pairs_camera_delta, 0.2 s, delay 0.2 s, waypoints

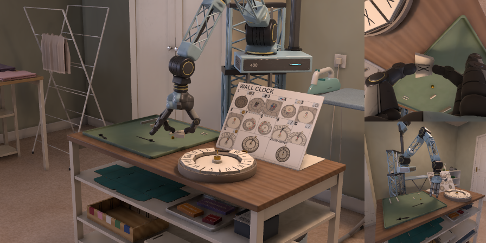R -14 44 2227, -4 96 28, -99 -7 9, 35, tips 0 -33 158, 30 109 170, 0 26 161, -30 106 170. Base. Camera 708, 0 -97 -26

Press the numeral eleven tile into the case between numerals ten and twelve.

position x=+50 y=-4 z=-14 rotation rx=-0.1 ry=-19.7 rz=-5.9 grip=-15 thumb thumb_x=+0 thumb_y=+3 thumb_z=-1 index index_x=+0 index_y=+5 index_z=-3 middle middle_x=+0 middle_y=-5 middle_z=-2 ring ring_x=+0 ring_y=+0 ring_z=+0 | base forward=+0 left=+0 turn_left=+0.0
